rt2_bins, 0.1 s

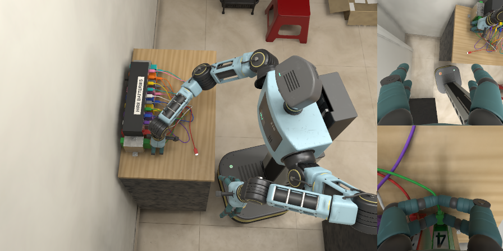R 545 -144 814, 8 -2 -100, 30 95 1, 0, tips 19 -8 107, 19 2 107, -19 11 107, -19 -11 107. L 342 229 1154, 29 -21 -93, -21 -97 15, 112, tips 19 66 131, 19 -66 131, -19 -66 131, -19 66 131. Base. Camera 522 477 2435, -8 -39 -92, -97 22 -1

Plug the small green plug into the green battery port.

0 129 128 128 128 128 128 255 128 128 128 128 128 128 128 128 128 128 128 128 128 128 128 128 128 128 0 128 128 128 128 128 128 128 128 128 128 128 128 128 128 128
